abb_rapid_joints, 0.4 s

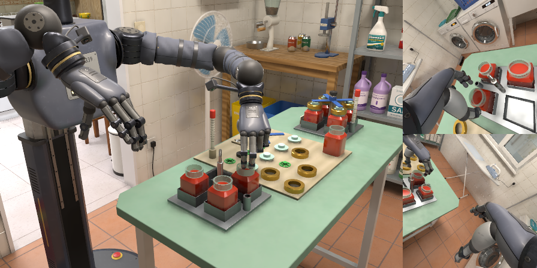R joints 78 59 -48 120 -103 91 -145, 489 -225 287, 1 0 -100, 94 34 0, 96, tips 15 -12 123, 21 106 124, 4 106 125, -13 107 122, -28 104 102. L joints 76 44 -76 96 83 -59 -5, 578 125 126, 0 0 -100, -59 81 0, 58, tips 15 -10 124, 24 -83 125, 6 -83 125, -10 -40 66, -21 -39 59. Torso joints 689. Base. Camera 990 -634 557, -54 74 -39, 81 59 -1
T_ROB_R: MoveAbsJ [77.6,58.9,-48.2,120.2,-103.2,90.6,-144.7], vmax, fine, tool0;
T_ROB_R: g_MoveTo 96.0;
T_ROB_R: Set_thumb [14.9,-12.0,123.1];
T_ROB_R: Set_index [21.1,105.6,124.2];
T_ROB_R: Set_middle [3.9,106.3,125.3];
T_ROB_R: Set_ring [-12.5,106.7,121.6];
T_ROB_R: Set_little [-28.2,104.4,102.2];
T_ROB_L: MoveAbsJ [76.1,44.3,-75.6,95.8,83.4,-58.5,-4.6], vmax, fine, tool0;
T_ROB_L: g_MoveTo 58.2;
T_ROB_L: Set_thumb [15.5,-9.9,124.3];
T_ROB_L: Set_index [24.2,-82.9,125.2];
T_ROB_L: Set_middle [6.2,-83.4,125.1];
T_ROB_L: Set_ring [-9.7,-40.3,65.8];
T_ROB_L: Set_little [-21.4,-38.8,59.4];
Set_torso [689.0];
Set_base [0.0,0.0,0.0];

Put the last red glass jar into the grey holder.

T_ROB_R: MoveAbsJ [77.7,58.8,-48.2,120.2,-103.2,90.6,-144.6], vmax, fine, tool0;
T_ROB_L: MoveAbsJ [75.8,49.2,-74.4,95.7,81.2,-58.5,0.1], vmax, fine, tool0;
T_ROB_L: g_MoveTo 59.5;
T_ROB_L: Set_thumb [15.5,-9.2,124.3];
T_ROB_L: Set_index [24.2,-83.9,125.2];
T_ROB_L: Set_middle [6.2,-84.0,124.7];
T_ROB_L: Set_ring [-9.8,-40.3,66.0];
T_ROB_L: Set_little [-21.2,-38.8,59.4];
